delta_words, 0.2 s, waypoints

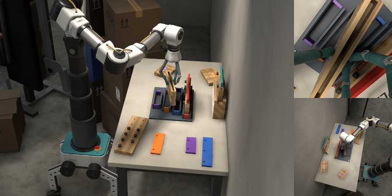R 136 1242 1932, -1 100 -2, 100 1 8, 17, tips 0 -22 199, 6 10 196, -5 10 196. Base. Camera 1381, 0 57 82, 100 0 0

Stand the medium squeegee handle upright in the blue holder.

R right 42 down 5 near 4 tipnear 3 cw 11 close 14t500519495i491488495m509488494 B500500500
